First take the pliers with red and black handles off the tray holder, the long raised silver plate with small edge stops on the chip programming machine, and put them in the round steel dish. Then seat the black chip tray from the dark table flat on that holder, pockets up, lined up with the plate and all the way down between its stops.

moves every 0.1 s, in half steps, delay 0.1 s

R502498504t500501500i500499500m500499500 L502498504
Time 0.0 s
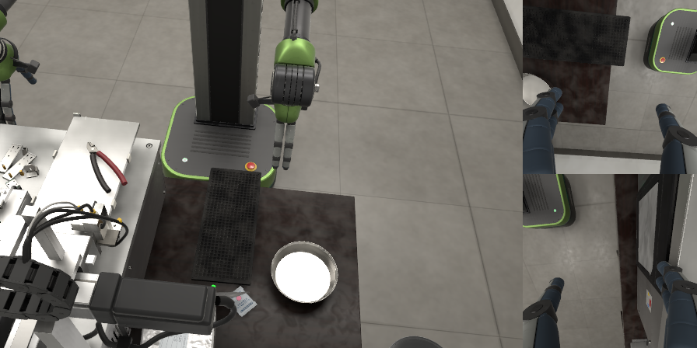C553 R372699451500600500491500400126t500425646i512574647m488574647e402616509 L526700429500600500509500600126t500575645i512426647m488426647e531614493

R501496506499494494500t500509500i500491500m500491500 L514498503500498500500
R497496510499482488500t500512500i500488500m500488500 L532498499498494500500
R493490515498466476500t500511500i500489500m500489500 L560498496498486500500
R492484519497450466500t500510499i500490499m500490499 L586498496496480500500
R496474516496436460500t500511500i500489500m500489500 L610498498496476500500
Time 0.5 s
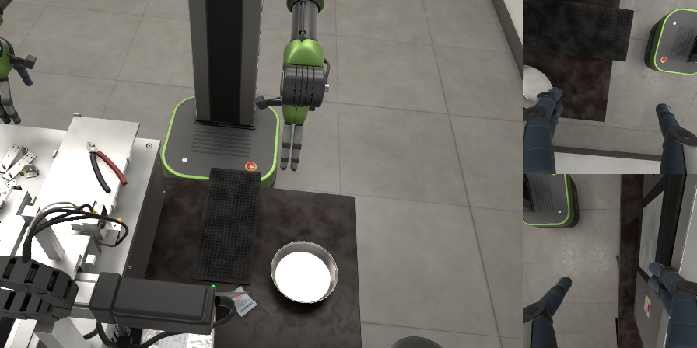C553 R372699452508600500503500400106t500438646i512561647m488561647e402616510 L531700428500600500504500600126t500575645i512426647m488426647e534614493

R499466512496426458500t500511500i500489500m500489500 L623500501496474500500
R508456501494420460500t500512500i500488500m500488500 L631500506496472500500
R515448489495416464500t500511500i500489500m500489500 L633500510496470498500
R523440470493412470500t500511500i500489500m500489500 L634500516496470498500
R532434451492410477500t500511500i500488500m500488500 L633500522496472498500
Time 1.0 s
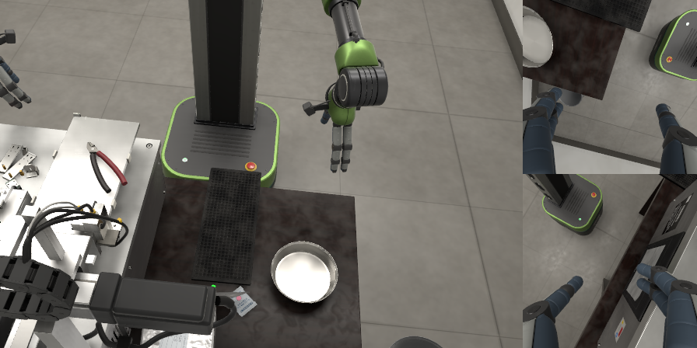C553 R373691452534594509552489416072t500455646i512544647m488544647e399614509 L557700428500600497485503599126t500575645i512426647m488426647e546614493

R544430432489408485500t500505500i500496500m500496500 L631500528496472498500
R554426415485410491500t500517497i500487498m500487498 L632498532496472498500
R569422399484410497500t500503499i500498499m500498499 L630498538496470498500
R580420388480414504500t500515497i500487498m500487498 L628498542496472498500
R592420383478418506500t500496501i500502501m500502501 L625500549496472496500
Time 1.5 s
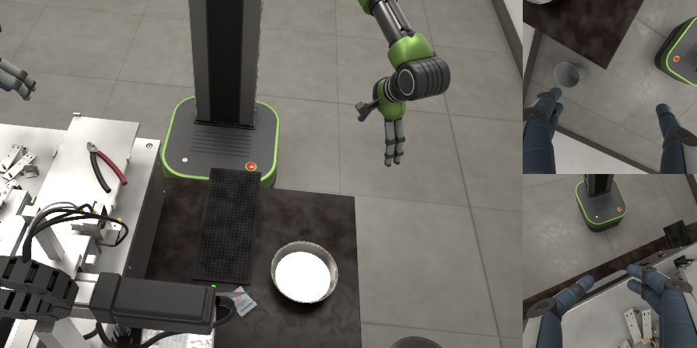C553 R383677436531592523591478465046t500469644i512532646m488532646e405608501 L584701434502600494465506593126t500575645i512426647m488426647e559614497

R600422384477424508500 L621500553496472496500
R608422388477432510500 L616498558496472496500
R613426393475438510500 L608498558496474496500
R617426399473442511500 L593498554498478498500
R622426404473446511500 L575498547498482498500
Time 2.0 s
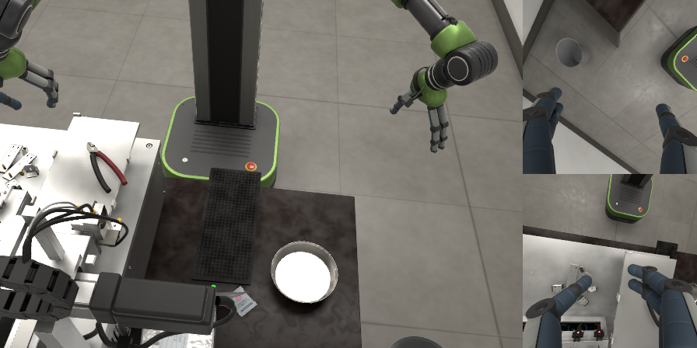C553 R404661412513597520597483519050t500466645i512533647m488533647e419600492 L609701444505600492448509585126t500575645i512426647m488426647e571615503

R623428414475450508500 L549496534498486498500
R622432424475454508500
R607440440478462506500
R588450454480470504500
R560464470486480501500
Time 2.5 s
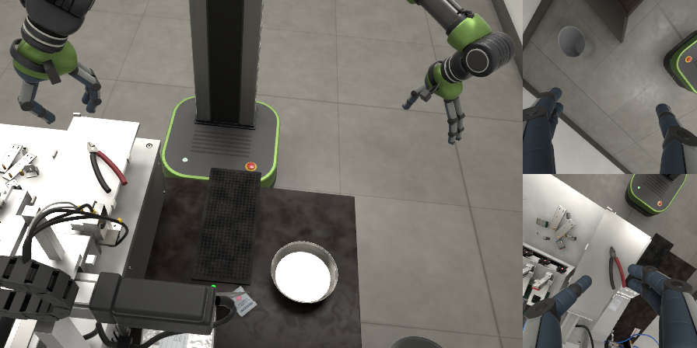C553 R427649396503600507586494550050t500466645i512533647m488533647e433595488 L617701449506599491441511580126t500575645i512426647m488426647e576615507

hold
R510492497
hold
R498498504500500500500
hold
hold
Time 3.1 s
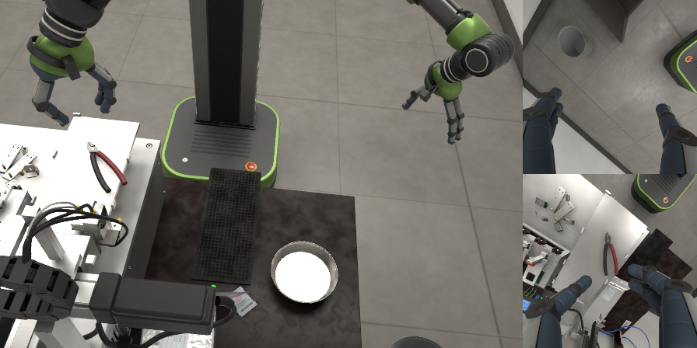C553 R434645391502600501582498558050t500466645i512533647m488533647e437593487 L617701449506599491441511580126t500575645i512426647m488426647e576615507

hold
R497498506 L498496504
R495496509 L497494506
hold
hold
hold
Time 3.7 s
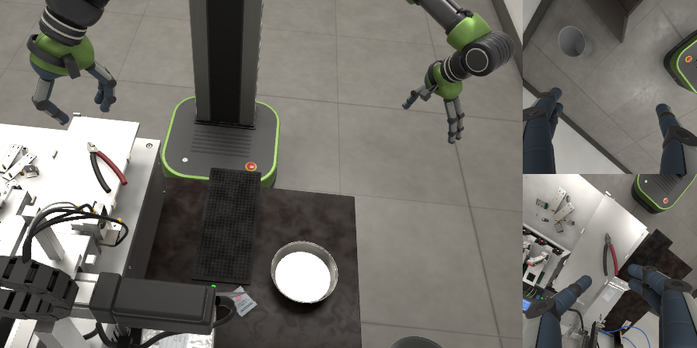C553 R434644392502600501582498558050t500466645i512533647m488533647e437594488 L617701449506599491441511580126t500575645i512426647m488426647e575616507

hold
R498502502 L498500502
R498510502e500504496 L498510502e503504492
R498526504e500520496 L496524502e503522494
R496546504e500538496 L496544502e503536492
R496562504e500546496 L496558502e505540489
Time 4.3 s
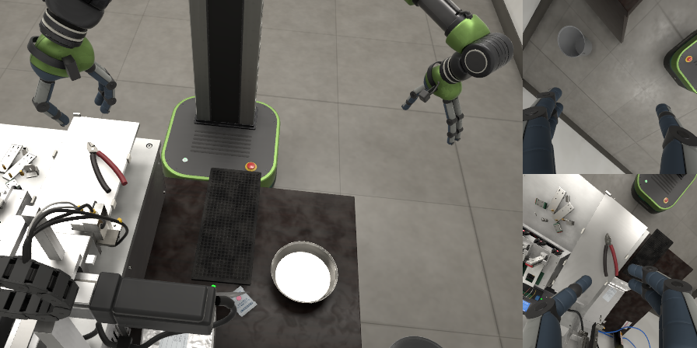C553 R434645392502600501582498558050t500466645i512533647m488533647e437596488 L617702450506599491441511580126t500575645i512426647m488426647e575617507

R498560502e500546496 L498560502e505542489
R498558504e500546496 L498556502e505544491
R498550504e502546496 L498550504e503546494
R498550504e500546496 L498550504e503546494
R498550504e500546496 L498550504e503548494
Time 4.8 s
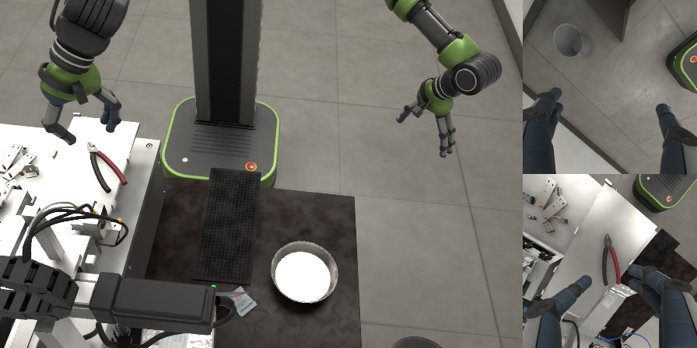C553 R434658392502600501582498558050t500466645i512533647m488533647e437607488 L617715449506599491441511580126t500575645i512426647m488426647e576627506

R498550504e500546496 L496550504e501550494
R498546504e500546496 L498544502e500552496
R496534504e500540496 L496532502e498550500
Le498532498
hold
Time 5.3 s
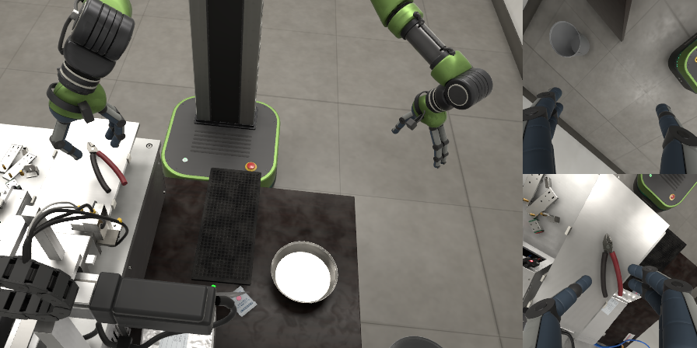C553 R434668392502600501582498558050t500466645i512533647m488533647e437617488 L617725450506599491441511580126t500575645i512426647m488426647e576639507

R498498504 L498496504
hold
hold
L498498502
R498500502
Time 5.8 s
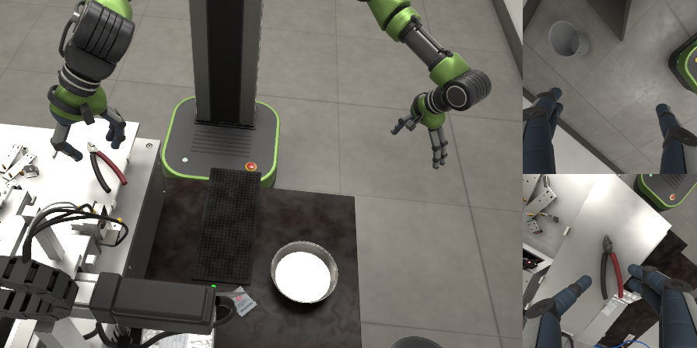C553 R434669392502600501582498558050t500466645i512533647m488533647e437619488 L617726450506599491441511580126t500575645i512426647m488426647e575641507

R498508504
R496518504
R497532506
R497540506500498500500
R497540506
